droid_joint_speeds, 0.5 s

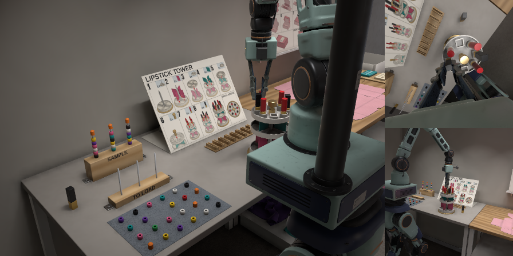R joints 27 17 -5 118 2 45 12, 378 -211 973, -1 0 -100, -71 -71 1, 17. Torso joints 372. Base. Camera -368 711 1408, 69 -58 -43, -65 -76 -3

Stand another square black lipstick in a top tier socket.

[0.00, 0.01, 0.00, 0.00, 0.00, -0.02, 0.00, 1.00, 0.000, 0.000, 0.000, 0.000]
